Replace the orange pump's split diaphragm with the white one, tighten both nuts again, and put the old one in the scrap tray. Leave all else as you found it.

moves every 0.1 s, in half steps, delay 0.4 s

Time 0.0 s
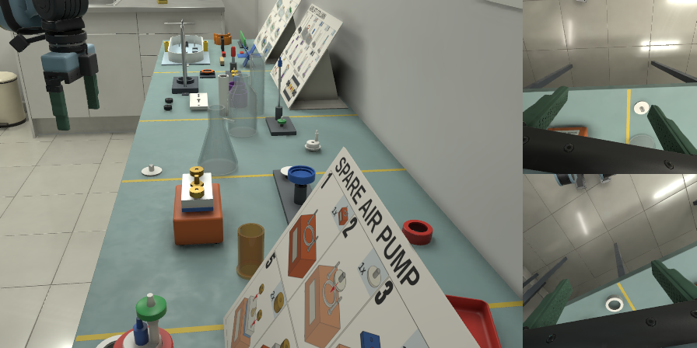C527 R406575374500600500514500599110e375536304 L414583468500600500513500599110e347540503

hold
B504500500
B514500500
B528500500
B542500500
B552500499
B559500499
B560500499
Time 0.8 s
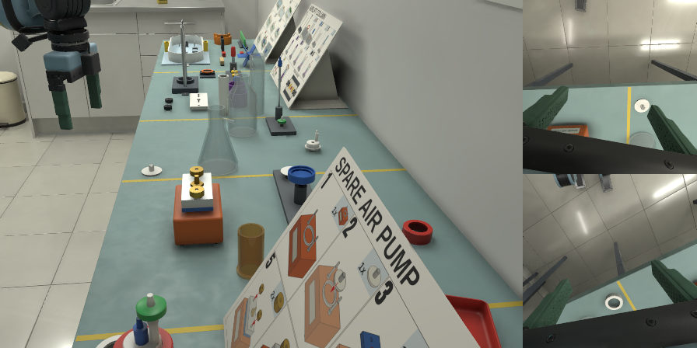C527 R408575373501600500514500599110e377536304 L417582467500600500513500599110e349540503

B559500500
B554500500
B547500500
B535500499
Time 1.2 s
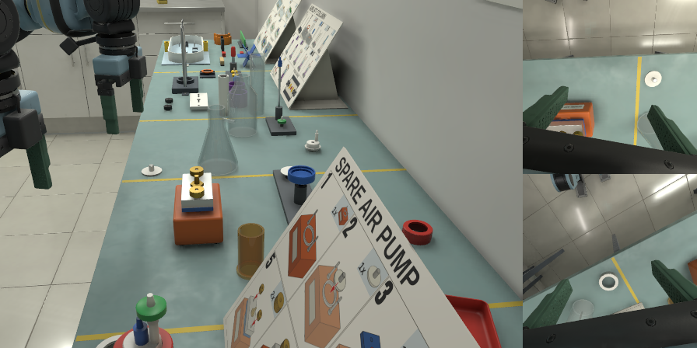C527 R432575370500600500514500599110e398536301 L441583464500600500513500599110e371540500

B521500500
hold
hold
hold
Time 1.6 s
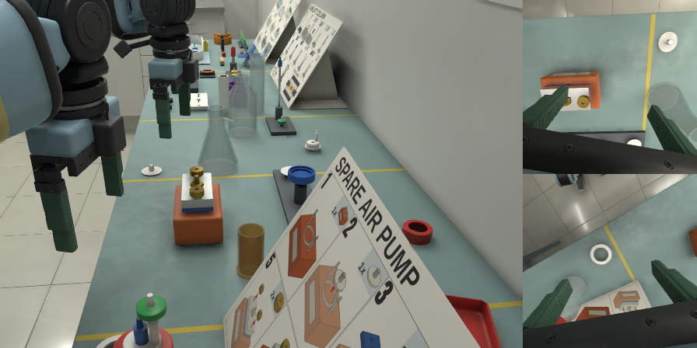C527 R455576366500600500514500599110e421536297 L464583460499600500513500599110e394540496

hold
hold
hold
hold
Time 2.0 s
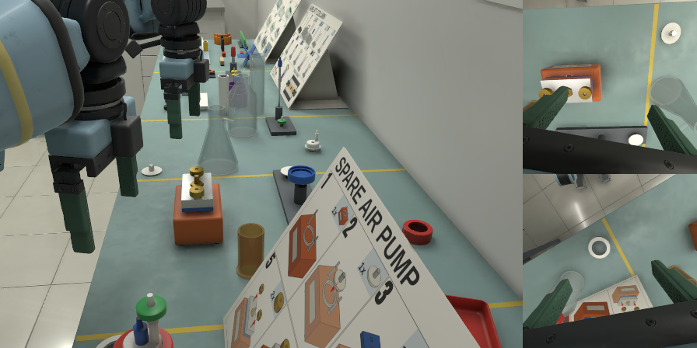C527 R458575366500600500514500599110e427536297 L466583460500600500513500599110e400540495

L500500500500504500460
L502502496500530500460
L504504490500560500460
L504506488500582500460
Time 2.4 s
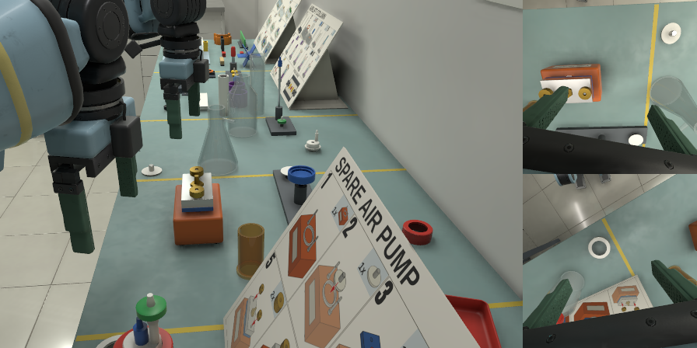C527 R458575366500600500514500599110e427536297 L466583460500600500513500599110e399540495

L506506486500592500460
L506506486500594500471
L506506486500596500500
L506506486500596500500
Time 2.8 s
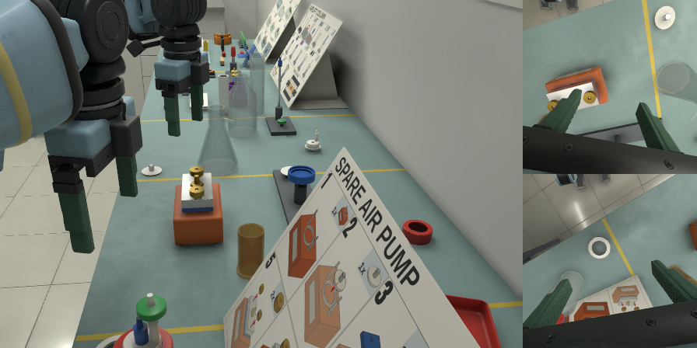C527 R458575366500600500514500599110e427536297 L467583459500600500543500590069e400540495

L506506486500598498500
L504508486500598498500
L504506486500596500500
L506506486500596500500
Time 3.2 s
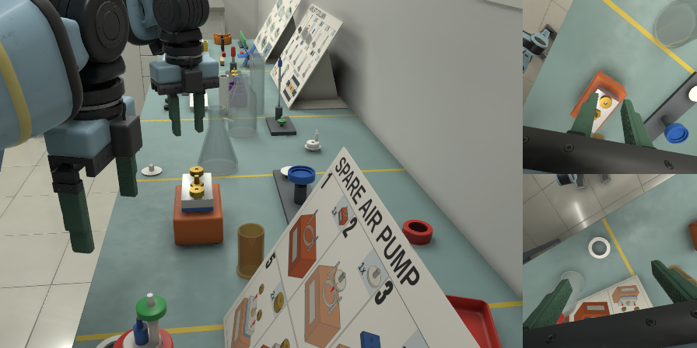C527 R458575366500600500514500599110e427536297 L468585456500600500591500541032e403541495

L506506486500598500500
L506506486500598500500
L506506486500596500500
L506506486500594500500
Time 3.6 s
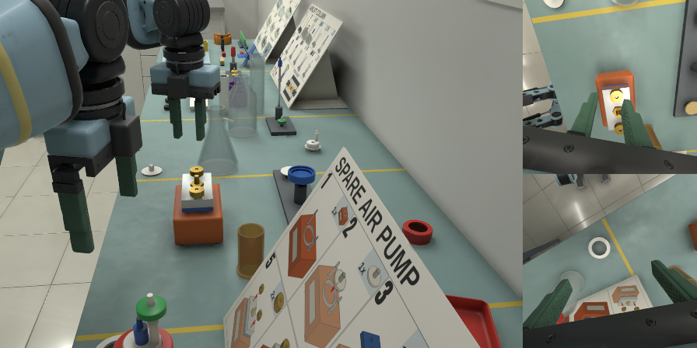C527 R458575366500600500514500599110e427536297 L469586452500600500595500470032e405542494

L504506486500592500500
L504506488500584498500e514512498
L504504490500568498500
L502504496500538500500
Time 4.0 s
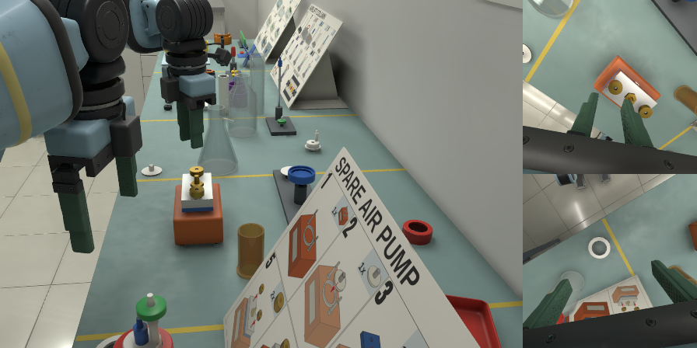C527 R458575366500600500514500599110e427536297 L471587449500600500551500414032e408543493

L500500498500514500500
L500500500
hold
L500504502
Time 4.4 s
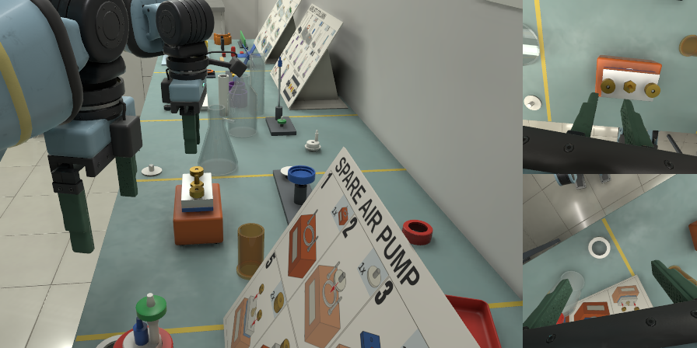C527 R458575366500600500514500599110e427536297 L471588447500600500497500400032e410545492

L504524504
L506546508
L504550506
L502542502
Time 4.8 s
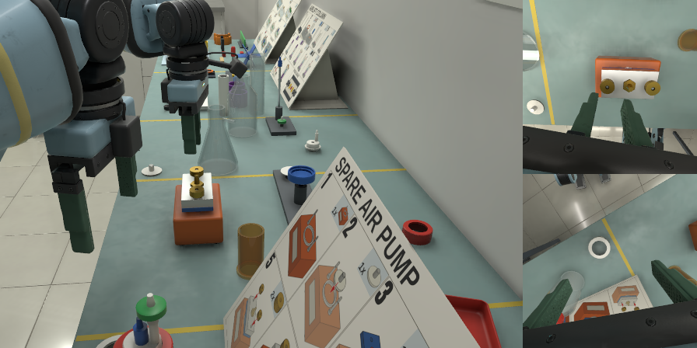C527 R458575366500600500514500599110e427536297 L471589447500600500495500400032e410545492

L500530500
L500522500
hold
L500504500
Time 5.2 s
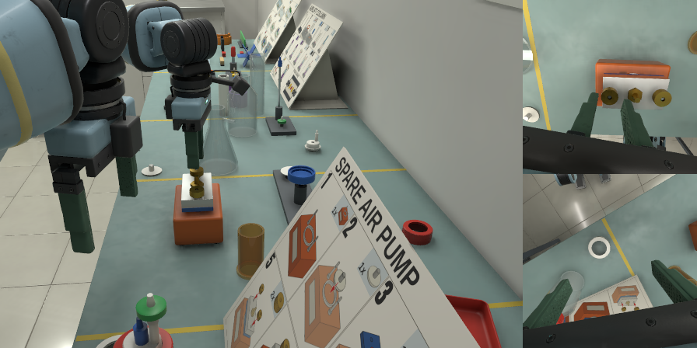C527 R458575366500600500514500599110e427536297 L472597448500600500495500400032e411548494

L500500500
hold
L500500500500500500468
hold
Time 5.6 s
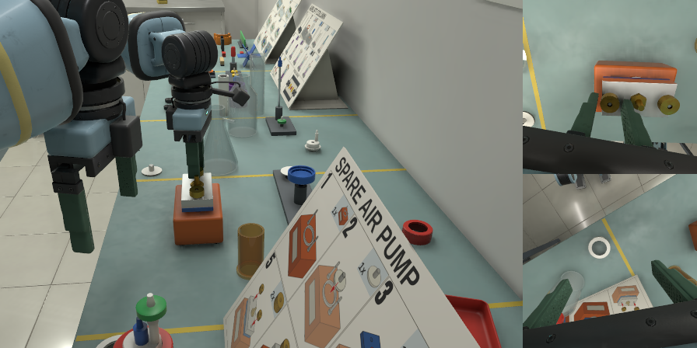C527 R458575366500600500514500599110e427536297 L472601448500600500495500400032e411549494

hold
hold
L500500500500492500500
L500498500500456500500
L500498500498414502500
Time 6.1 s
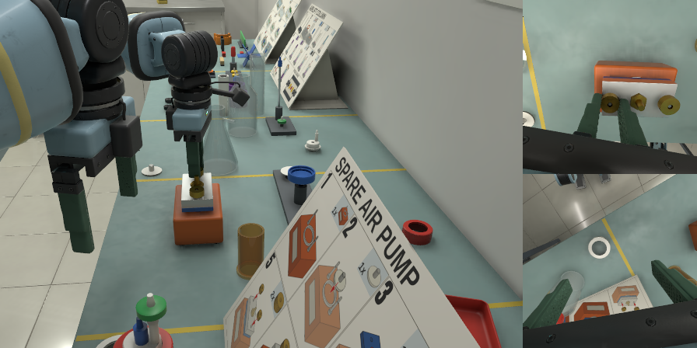C527 R458575366500600500514500599110e427536297 L472601448500600500495500400024e411549494

L500498500498396502500
L500498500500394500500
L500500500500394500500e500496498
L500498500500392500500
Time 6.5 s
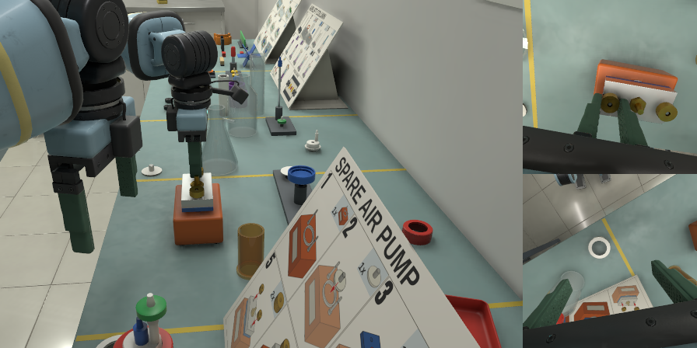C527 R458575366500600500514500599110e427536297 L472601448500600500527500404023e411548494

L500498500500390500500
L500498500500392500500
L500500500500392500500
L500500502500392502500
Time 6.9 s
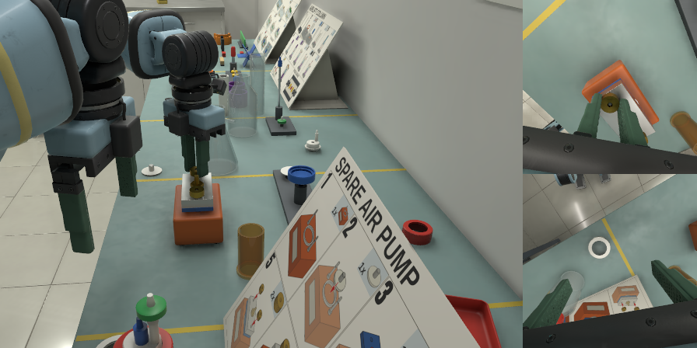C527 R458575366500600500514500599110e427536297 L472601448500600500583500444023e410547494

L498500502500394502500e498492498
L498500500500394500500
L498500500500392502500
L498500500500392502500
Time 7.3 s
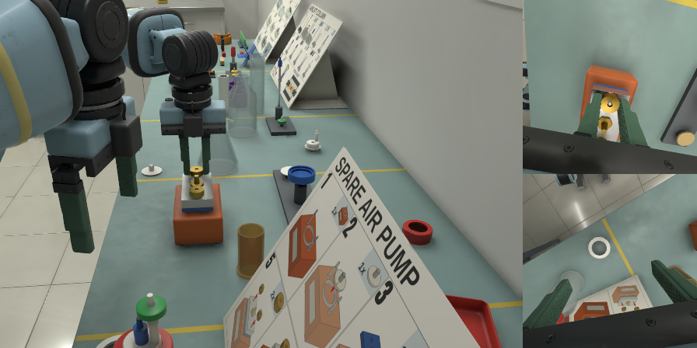C527 R458575366500600500514500599110e427536297 L472601448500600500598500522023e410544493

L498500500500392502500
L498500500498392500500
L498500500498392500500
L498500500498392502500e496488494
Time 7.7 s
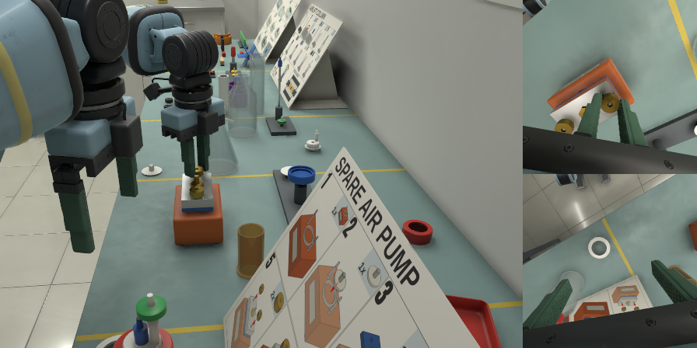C527 R458575366500600500514500599110e427536297 L472601448500600500553500585023e409542492

L498500500498392502500
L498500500500392502500
L498500500500394500500
L498500498500392500500
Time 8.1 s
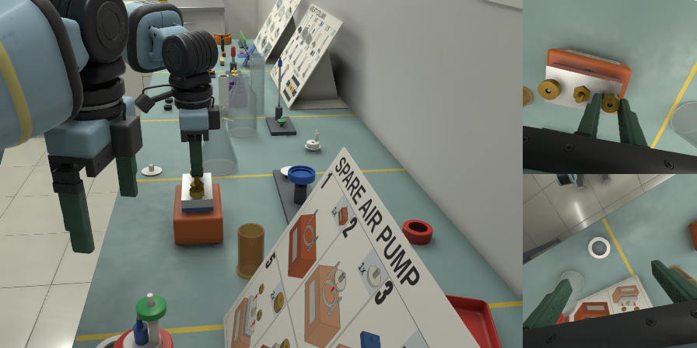C527 R458576366500600500514500599110e427536297 L472601448500600500475500597023e408538490

L498500498500392502500
L498500498500394502500
L498500498500394502500
L498500498500400502500
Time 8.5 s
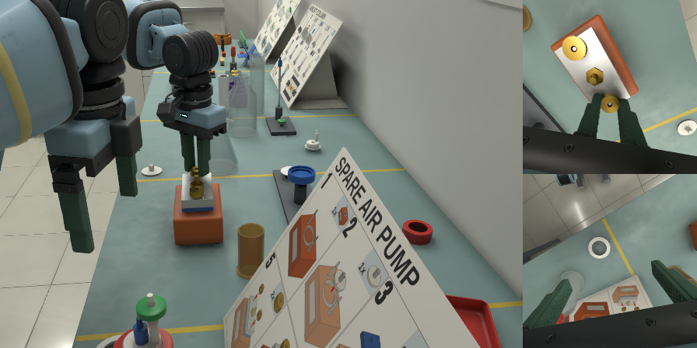C527 R458575366500600500514500599110e427536297 L472601448500600500413500549023e407534488

L498500498500438500500
L500500498500478500500
hold
hold
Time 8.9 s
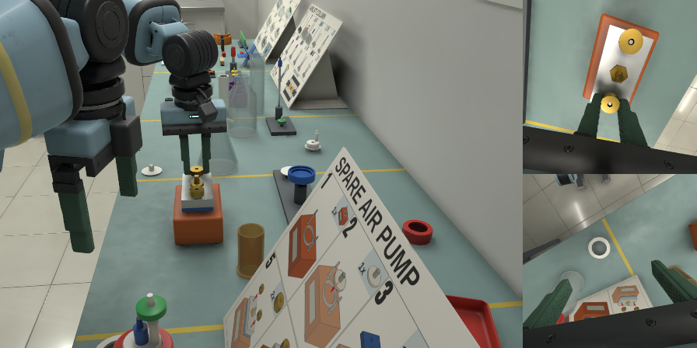C527 R458575366500600500514500599110e427536297 L472601448500600500404500472023e406528484

L500500498500500500510
L500500498500500500508
hold
hold
